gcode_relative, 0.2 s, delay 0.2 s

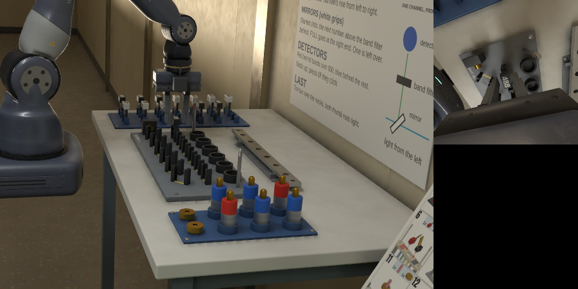R 409 68 68, 1 0 -100, 100 0 1, 31. Base. Camera 37 -1519 505, 28 91 -29, 96 -27 6

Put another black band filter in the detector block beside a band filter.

G91 G1 X-5.5 Y31.0 Z20.1
